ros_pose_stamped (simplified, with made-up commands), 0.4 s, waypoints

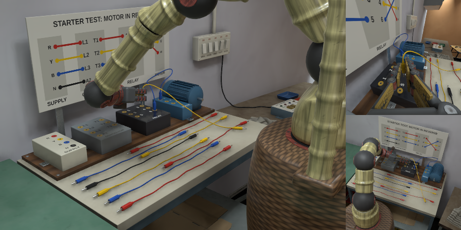R 721 -38 147, 31 -90 -29, -93 -35 7, 11. Base. Camera -239 847 561, 63 -69 -35, -74 -67 -1
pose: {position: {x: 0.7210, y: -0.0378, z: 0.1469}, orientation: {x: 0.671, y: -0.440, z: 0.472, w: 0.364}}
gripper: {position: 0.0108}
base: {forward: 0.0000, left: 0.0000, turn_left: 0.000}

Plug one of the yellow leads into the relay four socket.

pose: {position: {x: 0.7507, y: -0.0939, z: 0.1361}, orientation: {x: 0.617, y: -0.418, z: 0.555, w: 0.370}}
gripper: {position: 0.0000}
base: {forward: 0.0000, left: 0.0001, turn_left: 0.000}
